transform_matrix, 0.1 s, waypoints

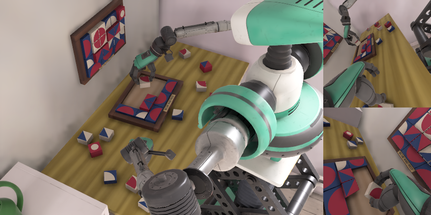R 554 -38 87, 0 -1 -100, 66 75 -1, 39, tips 15 19 124, 24 72 126, 7 72 126, -10 42 56, -22 41 51. L 294 265 65, 1 1 -100, -51 86 1, 57, tips 15 -11 124, 24 -83 126, 7 -82 125, -10 -40 66, -21 -40 59. Base. Camera -163 788 1045, 42 -56 -72, -79 -61 1
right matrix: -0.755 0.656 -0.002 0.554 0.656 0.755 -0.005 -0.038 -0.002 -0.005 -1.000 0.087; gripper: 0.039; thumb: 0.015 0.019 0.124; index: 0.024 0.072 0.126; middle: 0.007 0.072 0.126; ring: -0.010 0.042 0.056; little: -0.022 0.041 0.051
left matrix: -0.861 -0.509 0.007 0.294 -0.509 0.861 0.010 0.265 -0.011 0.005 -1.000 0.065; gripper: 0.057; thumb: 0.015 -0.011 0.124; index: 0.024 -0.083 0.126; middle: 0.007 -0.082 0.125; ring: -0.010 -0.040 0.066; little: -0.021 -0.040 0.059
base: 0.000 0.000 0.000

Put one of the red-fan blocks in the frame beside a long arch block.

right matrix: -0.498 0.867 -0.005 0.561 0.867 0.498 -0.003 0.018 0.000 -0.006 -1.000 0.087; gripper: 0.024; thumb: 0.016 0.031 0.123; index: 0.023 0.066 0.124; middle: 0.006 0.066 0.124; ring: -0.010 0.042 0.057; little: -0.021 0.041 0.052
left matrix: -0.970 -0.242 0.002 0.243 -0.242 0.970 0.004 0.316 -0.003 0.003 -1.000 0.056; ring: -0.010 -0.040 0.065; little: -0.021 -0.039 0.059
base: 0.000 0.000 0.001
